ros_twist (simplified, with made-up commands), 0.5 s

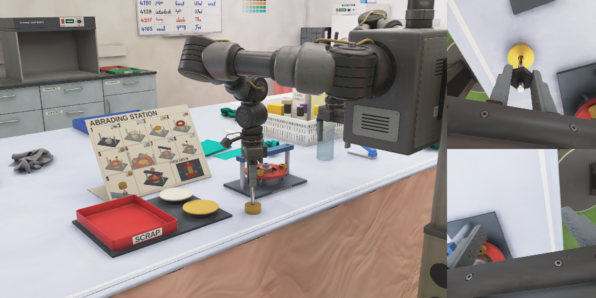R 409 -192 170, 0 0 -100, -100 7 0, 110. L 455 166 103, 0 0 -100, 83 -56 0, 27. Base. Camera -500 1137 596, 72 -64 -28, -67 -74 -2

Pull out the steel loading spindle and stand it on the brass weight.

right_twist: {linear: {x: 0.000, y: 0.000, z: 0.000}, angular: {x: 0.00, y: 0.00, z: 0.00}}
right_gripper: {position: 0.110}
left_twist: {linear: {x: -0.001, y: -0.001, z: -0.025}, angular: {x: 0.00, y: 0.00, z: 0.00}}
left_gripper: {position: 0.015}
cmd_vel: {linear: {x: 0.000, y: 0.000}, angular: {z: 0.000}}
